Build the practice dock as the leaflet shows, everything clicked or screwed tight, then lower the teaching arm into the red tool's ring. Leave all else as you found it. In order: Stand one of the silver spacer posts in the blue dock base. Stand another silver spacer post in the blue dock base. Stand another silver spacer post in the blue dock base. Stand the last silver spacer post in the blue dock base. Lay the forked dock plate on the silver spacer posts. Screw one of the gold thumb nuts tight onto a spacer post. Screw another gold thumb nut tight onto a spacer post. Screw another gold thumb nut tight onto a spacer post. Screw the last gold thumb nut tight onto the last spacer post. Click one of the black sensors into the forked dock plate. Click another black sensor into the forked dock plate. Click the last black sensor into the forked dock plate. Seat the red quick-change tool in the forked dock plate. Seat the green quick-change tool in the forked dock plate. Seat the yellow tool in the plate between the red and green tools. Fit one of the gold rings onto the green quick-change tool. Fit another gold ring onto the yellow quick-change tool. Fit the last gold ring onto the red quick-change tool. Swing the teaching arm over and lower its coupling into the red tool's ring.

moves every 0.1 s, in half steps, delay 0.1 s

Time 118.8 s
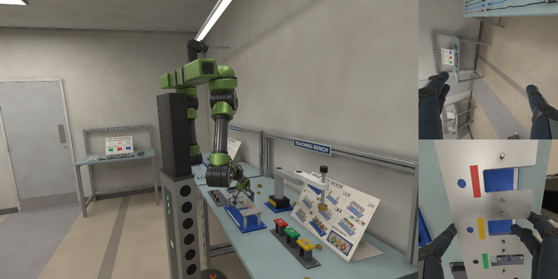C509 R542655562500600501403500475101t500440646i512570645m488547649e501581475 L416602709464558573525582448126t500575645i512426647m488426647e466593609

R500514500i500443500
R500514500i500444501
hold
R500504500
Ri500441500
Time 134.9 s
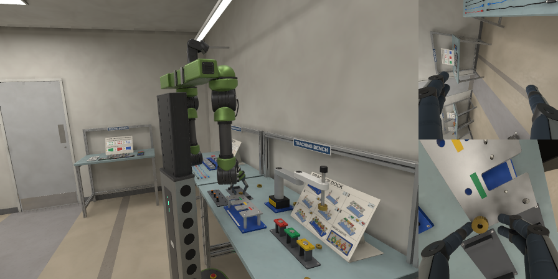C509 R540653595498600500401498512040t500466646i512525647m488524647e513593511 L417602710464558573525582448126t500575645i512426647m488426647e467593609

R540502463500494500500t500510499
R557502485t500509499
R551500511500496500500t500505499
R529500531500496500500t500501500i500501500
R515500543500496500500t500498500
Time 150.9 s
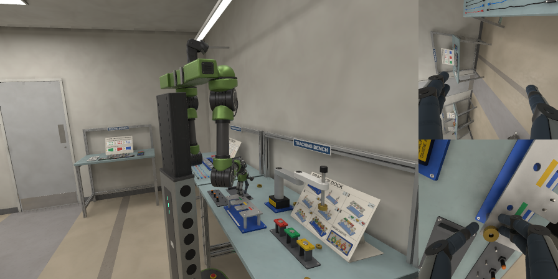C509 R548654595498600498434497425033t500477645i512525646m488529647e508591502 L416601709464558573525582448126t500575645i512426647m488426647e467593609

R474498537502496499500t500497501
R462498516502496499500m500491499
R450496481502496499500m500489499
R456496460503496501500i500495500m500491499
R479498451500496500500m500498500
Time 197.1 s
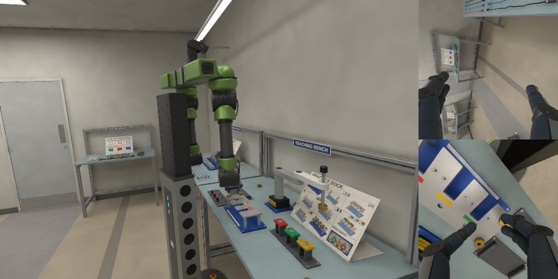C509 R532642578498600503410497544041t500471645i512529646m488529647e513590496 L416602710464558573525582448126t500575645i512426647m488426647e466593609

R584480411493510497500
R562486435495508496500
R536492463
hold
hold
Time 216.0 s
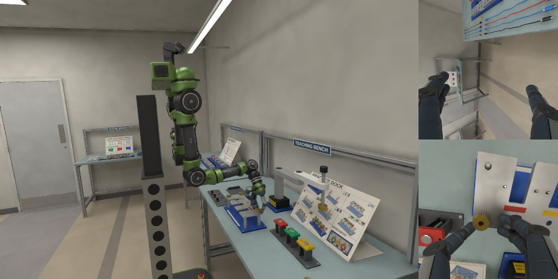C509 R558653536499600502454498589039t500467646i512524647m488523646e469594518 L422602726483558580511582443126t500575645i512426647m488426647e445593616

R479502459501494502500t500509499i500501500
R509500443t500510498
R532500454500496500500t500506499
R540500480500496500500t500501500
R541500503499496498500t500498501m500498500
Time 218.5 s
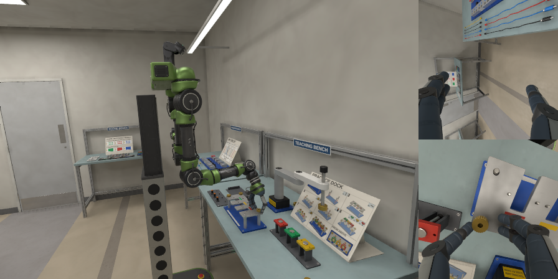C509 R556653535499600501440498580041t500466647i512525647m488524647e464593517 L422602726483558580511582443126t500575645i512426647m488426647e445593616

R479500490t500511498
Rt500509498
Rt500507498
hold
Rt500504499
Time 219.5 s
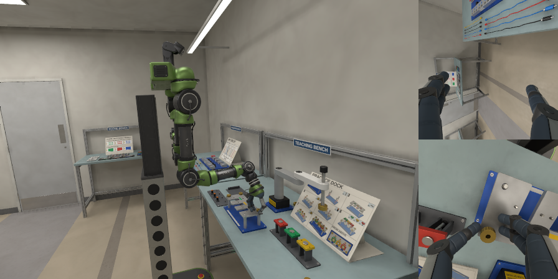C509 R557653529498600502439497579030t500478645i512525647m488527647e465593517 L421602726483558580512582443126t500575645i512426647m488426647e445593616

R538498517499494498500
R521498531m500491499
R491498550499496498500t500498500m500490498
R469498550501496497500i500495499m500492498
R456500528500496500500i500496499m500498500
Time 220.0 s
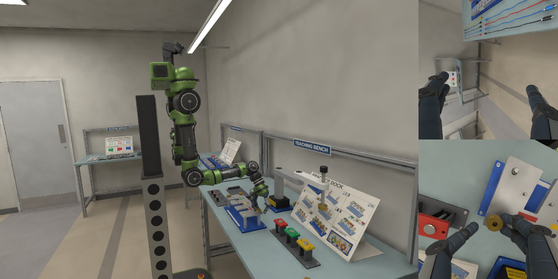C509 R561653534498600501436498577034t500474645i512527647m488524646e468594518 L422602726483558580511582443126t500575645i512426647m488426647e445593616

R457498498500496500500m500501500
R458500478501496502500m500502501
R473502460501496502500t500508499i500501500
R504502446501496502500t500511498i500501500
R533500453500496500500t500510499m500501500
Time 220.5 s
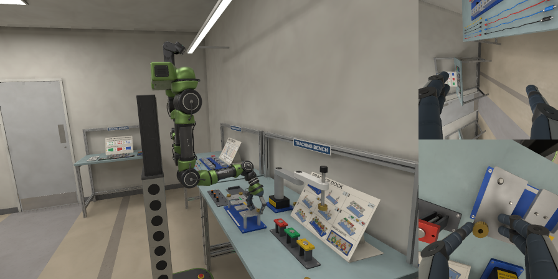C509 R554653533498600502434498575036t500471646i512525647m488524647e462593516 L422602726483558580511582443126t500575645i512426647m488426647e445593616

R545500477500496500500t500502500
R543500502500496500500t500498500
R538500520499496498500
R518500534499496498500t500498500m500491499
R486498551501496497500m500489498
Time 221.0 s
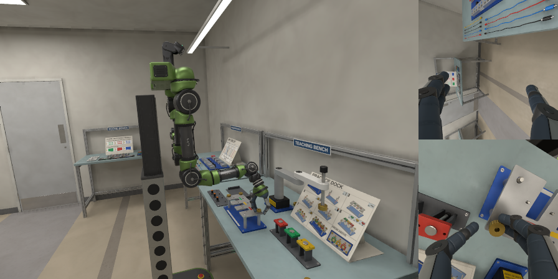C509 R561654530497600501431497573039t500474645i512529647m488531648e468594518 L421602726483558580511582443126t500575645i512426647m488426647e445593616

R464496547502496499500i500494499m500492498
R453498523500496500500m500499499
R457498493500496500500i500498500m500502501
R459500475501494502500
R477502463t500508499
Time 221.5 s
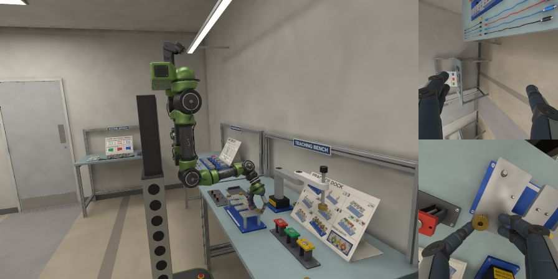C509 R556653535499600501429498570041t500467646i512525647m488524646e463593516 L422602726483558580511582443126t500575645i512426647m488426647e445593616

R509502450501496502500t500510499
R537500455500496500500t500510499
R546500478500496500500t500503500
R542500505500494500500t500499500
R537500523t500497500m500495499
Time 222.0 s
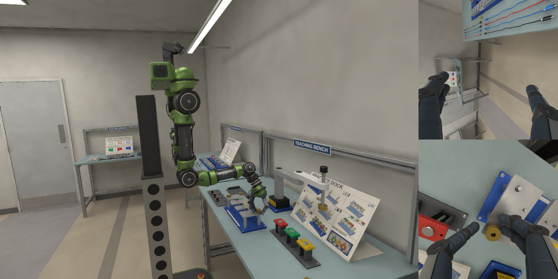C509 R559653529497600502427497568034t500477645i512525647m488531648e465593517 L421602726484558580512582443126t500575645i512426647m488426647e445593616

R517500535499496498500m500491498
R482498548499496498500m500490498
R459498543499496498500m500492498
R453498520500496500500i500496499m500499500
R458498492502496499500
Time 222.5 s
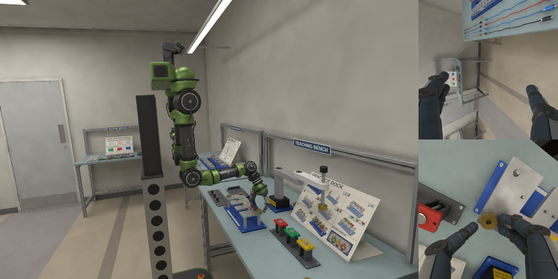C509 R558653536498600501424498565034t500473646i512525647m488523646e464593517 L422602726483558580511582443126t500575645i512426647m488426647e445593616

R462500473500496500500i500500499m500502501
R477502460500496500500t500508499i500501500m500502500
R512502450501496502500t500510498i500501500
R539500458501496502500t500509498m500501500
R551500482500496500500t500503499
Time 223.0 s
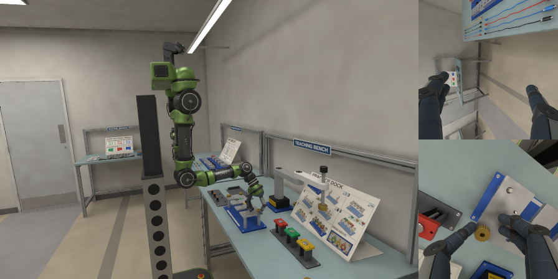C509 R555653530498600501423497563033t500475645i512525646m488525646e461593516 L421602726483558580512582443126t500575645i512426647m488426647e445593616

R542500508500494500500t500499500
R534500525
R512498535499496498500t500498501m500491499
R480498548499496498500m500490498
R458498541501496497500i500494499m500492498
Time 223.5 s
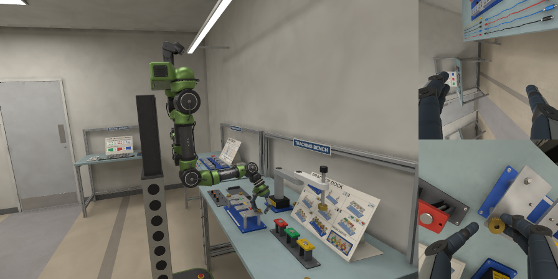C509 R561653532497600501420497560037t500475645i512530647m488527647e466593517 L421602726483558580511582443126t500575645i512426647m488426647e445593616

R451498517500496500500i500495500m500498500
R458498488500496500500i500498500m500501500
R462500470501496502500
R482502459501496502500t500508498i500501500m500502500
R517502450501496502500t500510498
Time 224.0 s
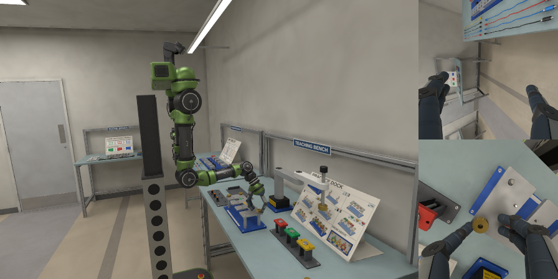C509 R555653534498600501418498558040t500467647i512524646m488524646e459593515 L422602726483558580511582443126t500575645i512426647m488426647e445593616

R543500461500496500500t500509498
R550500485500496500500t500503499
R540500512500494500500t500499500
R532500529t500498501m500495500
R509498538499496498500t500498501m500491499
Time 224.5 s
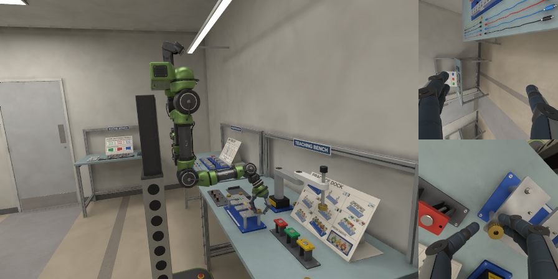C509 R561653530497600502417497555036t500476645i512525647m488533647e465593517 L421602726484558580512582443126t500575645i512426647m488426647e445593616

R476498546499496498500m500490499
R454498536501496497500i500494499m500492498
R450498512500496500500m500498500
R458498485502496499500i500499500m500501500
R466500468501496502500
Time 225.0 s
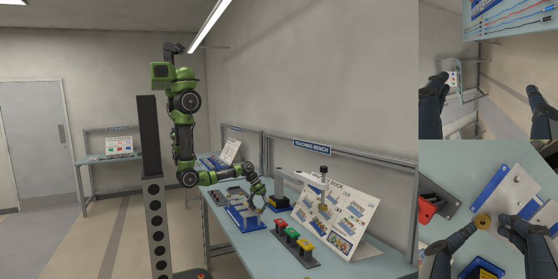C509 R557653536498600501415498552038t500469646i512525646m488523646e461593515 L422602726483558580511582443126t500575645i512426647m488426647e445593616

R485502457501496502500t500508498m500502500
R520502452501496502500t500510498
R547500466500496500500t500509498
R551500489500496500500t500503500
R540500516499494498500t500499500
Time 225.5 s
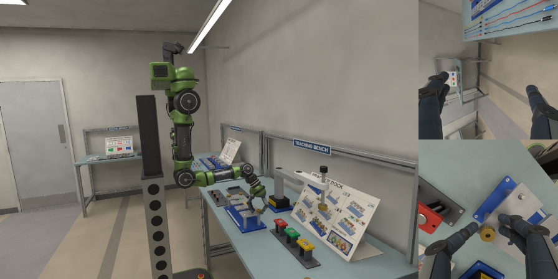C509 R558653528497600502413497550032t500476645i512525647m488527647e462593517 L421602726484558580512582443126t500575645i512426647m488426647e445593616

R529500531t500498501
R507498539499496498500m500491499
R472496544500496500500m500489499
R452498533500496500500t500499500i500495499m500492499
R448498509500496500500i500495499m500498500
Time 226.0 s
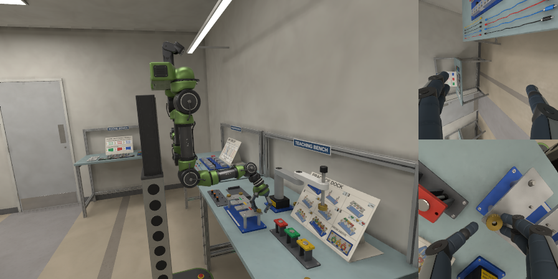C509 R560653535497600501412497547034t500474646i512527647m488524647e463593516 L422602726483558580511582443126t500575645i512426647m488426647e445593616

R459498482500496500500i500498500m500502500
R467500467500496500500
R473502465501496502500t500508499i500501500
R480502475t500510498
Rt500511498
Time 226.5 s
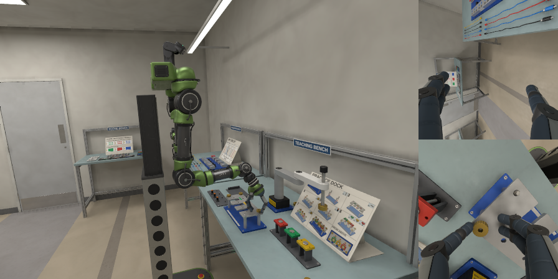C509 R554653532498600501410498544039t500469646i512525647m488525647e456593515 L422602726483558580511582443126t500575645i512426647m488426647e445593616

R495500496500500500500t500509498
Rt500507499
hold
hold
hold
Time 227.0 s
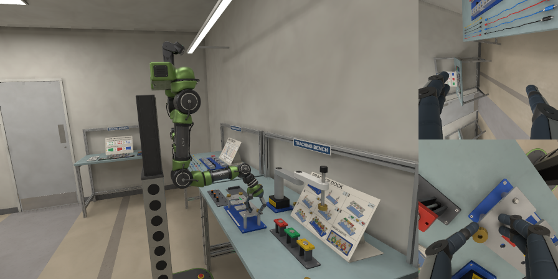C509 R553653531498600501410498544032t500475645i512525646m488525647e455592515 L422602726483558580511582443126t500575645i512426647m488426647e445593616

R525500487500498500500
R553500478500496500500t500503499
R560500488
R548500506500496500500t500497500
R530500526500496500500t500496501
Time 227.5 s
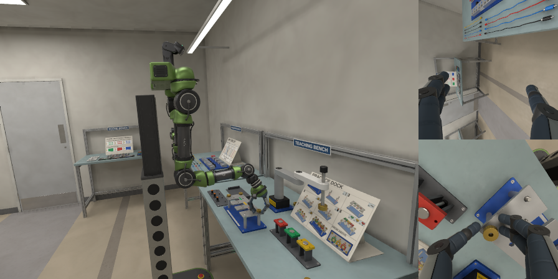C509 R559653529497600501410497543030t500479644i512525646m488527647e460593516 L421602726483558580512582443126t500575645i512426647m488426647e445593616

R518500536500494500500t500496501m500492499
R487498541m500490498
R457496539501496497500i500497500m500490498
R448496519501496497500m500495499
R453498491m500500501
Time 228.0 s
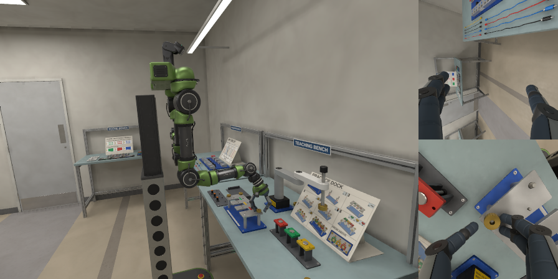C509 R559653535497600500408497540033t500474645i512526647m488523646e461593516 L422602726483558580511582443126t500575645i512426647m488426647e445593616

R467498469500496500500m500502501
R477502460501496502500t500506499
R508502456501496502500t500509499
R541502460501496502500t500510498
R554500483500496500500t500508498
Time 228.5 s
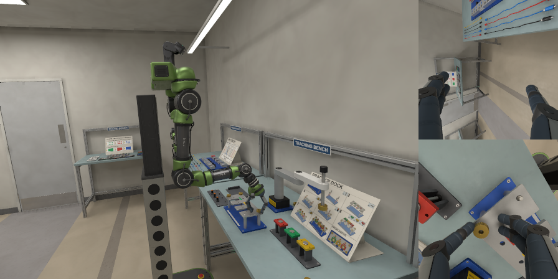C509 R555653530498600501407497537035t500473646i512525647m488524647e457593516 L422602726483558580511582443126t500575645i512426647m488426647e445593616

R546500510500496500500t500501500
R530500530500496500500t500498501
R517500539499496498500t500497501m500493499
R483498538499496498500m500490498
R453496537501496497500m500490498
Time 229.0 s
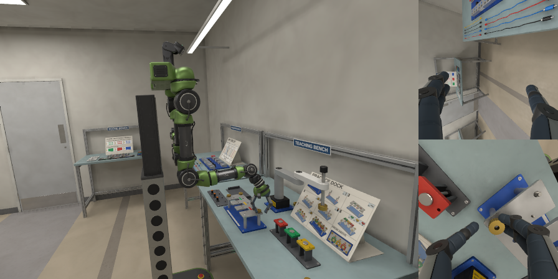C509 R562654532497600500406497534037t500475646i512528647m488530648e463593517 L422602726484558580511582443126t500575645i512426647m488426647e445593616

R445496516502496499500
R454498490500496500500m500499500
R471498469500496500500m500502501
R481502458499496503500t500506499
R512502453499496503500t500509498m500502500
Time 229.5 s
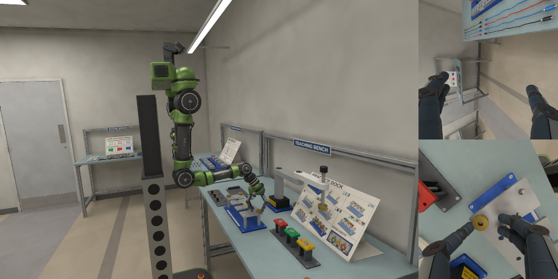C509 R556653534498600500405498530041t500466647i512525647m488524647e456593515 L422602726483558580511582443126t500575645i512426647m488426647e445593616

R544502462501496502500t500510498
R554502487500496500500t500508498
R543500514500496500500t500501500
R525500534499496498500t500498501
R513498540501496497500m500493499
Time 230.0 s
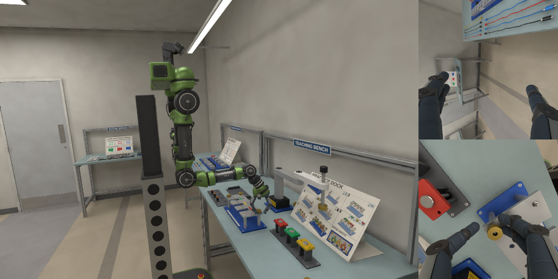C509 R561654530497600501404497527035t500476645i512525647m488533648e462593517 L421601726484558580511582443126t500575645i512426647m488426647e445593616

R480498538499496498500m500490499
R451496531502496499500t500499500m500490498
R445496511502496499500i500495499m500495499
R455498484500496500500m500501500
R472500466500496500500i500499500
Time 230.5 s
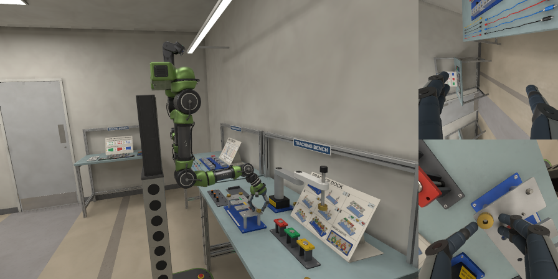C509 R557653536498600500403498524036t500470646i512525647m488523646e457593515 L422602726483558580511582443126t500575645i512426647m488426647e445593616

R485502457501496502500t500506499
R515502458501496502500t500509498i500501500
R546502468500496500500t500510498
R555500492500496500500t500508498
R542500515500496500500t500501500
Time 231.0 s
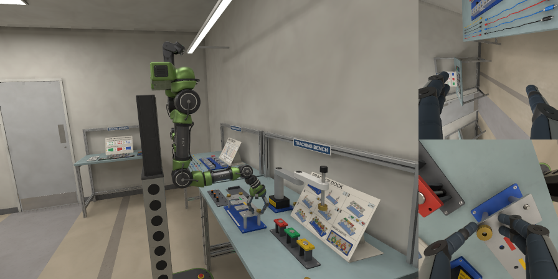C509 R558653529498600501402497521032t500475645i512525647m488525646e459593517 L421602726483558580512582443126t500575645i512426647m488426647e445593616

R523500533500494500500t500498501
R509500542m500493499
R477498537499496498500m500490499
R449496528502496499500i500497499m500490498
R443496505500496500500i500495499m500496499
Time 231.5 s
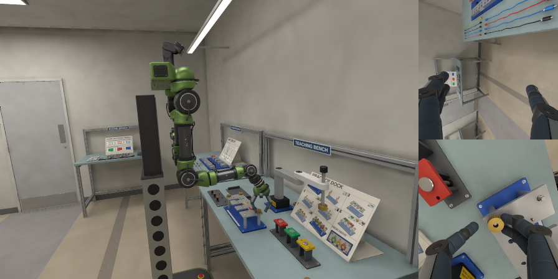C509 R561653534497600500402497518035t500474646i512528647m488525647e460593516 L422602726483558580511582443126t500575645i512426647m488426647e445593616

R456498482500496500500m500501500
R475498464500496500500i500499500
R487502456500496500500
R518502459500496500500t500509498
R548502472500496500500t500510498
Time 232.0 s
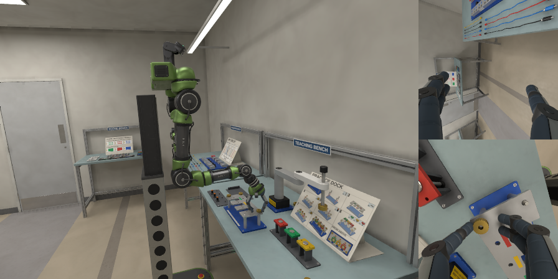C509 R555653532498600500401498515040t500467647i512525646m488525646e455592515 L422602726483558580511582443126t500575645i512426647m488426647e445593616

R557500498500496500500t500508498
R542500519498496501500t500501500
R520500537500496500500t500498500
R507500542500496500500t500497501m500493499
R475498534502496499500m500490498
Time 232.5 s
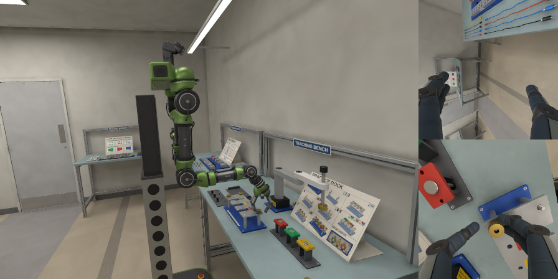C509 R562654532497600499401497512036t500475645i512525647m488532648e462593517 L422602726484558580511582443126t500575645i512426647m488426647e445593616

R445496526502496499500m500490498
R443496502502496499500
R458498481500496500500m500500501
R480498463500496500500m500502501
R489502456500496500500t500506499
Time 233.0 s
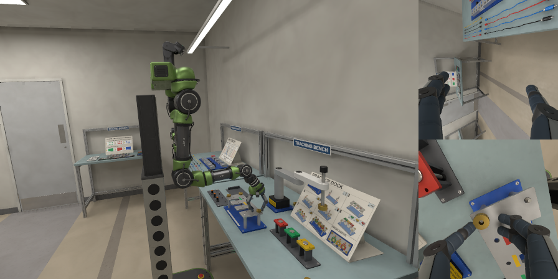C509 R556653535498600500400498508039t500468647i512525647m488523646e455592515 L422602726483558580511582443126t500575645i512426647m488426647e445593616

R507504478t500509498
R525504505t500510498
R528502520t500509498
R520500518t500506498
Rt500504499
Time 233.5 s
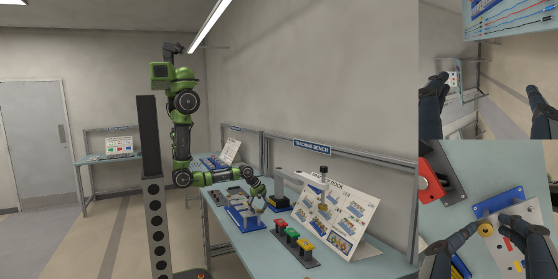C509 R558654532498600500400498507031t500476645i512525647m488524647e458593516 L421601726483558580511582443126t500575645i512426647m488426647e445593616

Rt500498501
Rt500496501
Rt500496501
hold
hold
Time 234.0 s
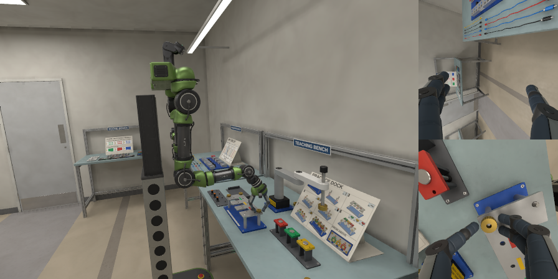C509 R559654533498600500400498507033t500475645i512525647m488524647e458593516 L422602726483558580511582443126t500575645i512426647m488426647e445593616

R499500496
hold
hold
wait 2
Rt500508500i500492500m500491500
Rt500503499i500498499m500497499
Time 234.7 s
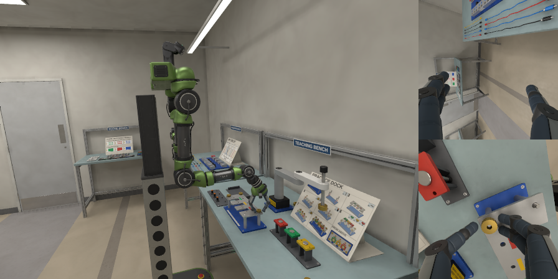C509 R559654533498600500400498507033t500474645i512525646m488524647e458593516 L422602726483558580511582443126t500575645i512426647m488426647e445593616

Rt500514495i500489497m500489496
Rt500504500i500495500m500495500
Rt500497501i500497501m500502501
Rt500505499i500497500m500495499
Rt500519492i500487495m500485494
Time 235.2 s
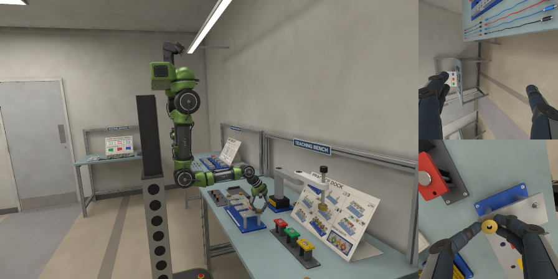C509 R559654533498600500400498507022t500480645i512518646m488520647e458593516 L422602726483558580511582443126t500575645i512426647m488426647e445593616

Rt500530484i500478489m500476489
Rt500529484i500478489m500477489
Rt500529484i500476489m500475489
hold
R497498499500500500500
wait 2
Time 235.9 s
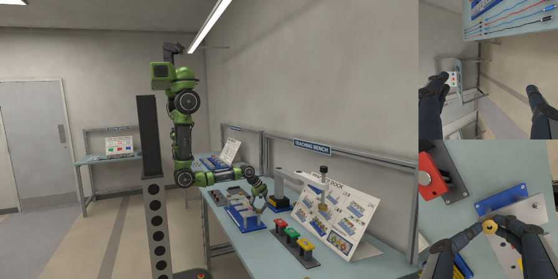C509 R559654533497600500400497507016t500483643i512516645m488517646e458593516 L422602726483558580511582443126t500575645i512426647m488426647e445593616

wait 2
R497498499500514500500
R497498499500538500500
R496498498500562500500
R498498497500578500500
R498498497499586498500
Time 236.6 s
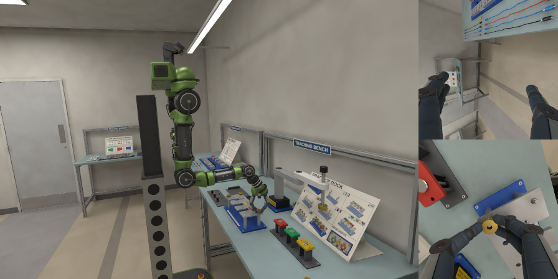C509 R559654533497600501404497527016t500483643i512516645m488517646e460593516 L422602726483558580511582443126t500575645i512426647m488426647e445593616

R498498497499588498500
R496498498499588498500
R499498498500588500500
R497498499498588501500
R499498498498588501500
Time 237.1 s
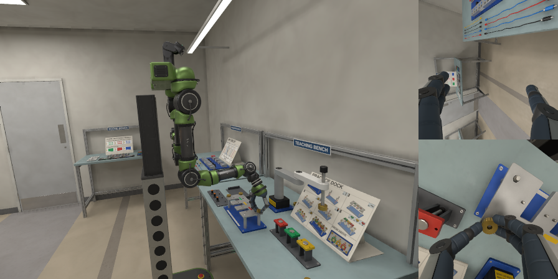C509 R559654532498600502435497576017t500483643i512516645m488518646e467593518 L422602726483558580511582443126t500575645i512426647m488426647e445593616

R497498499497588499500
R503498501499586498500t500528485i500481491m500471487
R503498501499586498500
R503498501500586500500i500484492m500470486
R507498500500574500500i500487494m500469485
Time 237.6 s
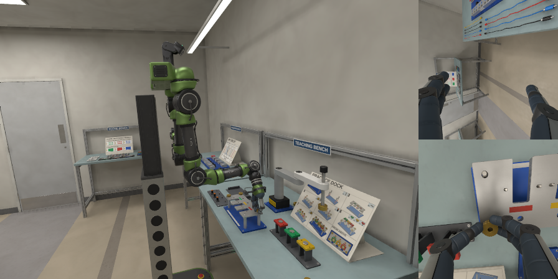C509 R557654532500600502488498599013t500485643i512509643m488520646e475593520 L421602726484558580512582443126t500575645i512426647m488426647e445593616

R510498500500548500500
Ri500491496m500467485
R512498499
Rt500526487i500494497m500466484
hold
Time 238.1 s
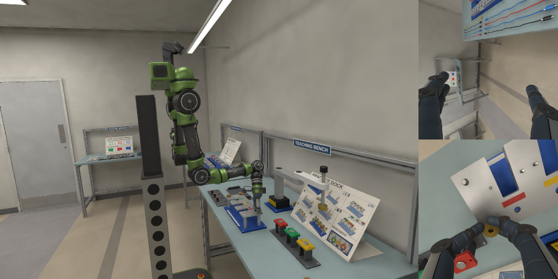C509 R557654532500600502514498599011t500485643i512506643m488522647e478593521 L421602726484558580512582443126t500575645i512426647m488426647e445593616

R512498499t500520491i500496498m500473489
R506500498t500507497i500498499m500490497
R501500497t500499500i500501500m500501500
R499500498t500498500i500502500m500502500
R499496498t500497500i500503500m500502500
R502478499t500496500i500504500m500503500
R504458495502498499500t500490501i500518502m500507500
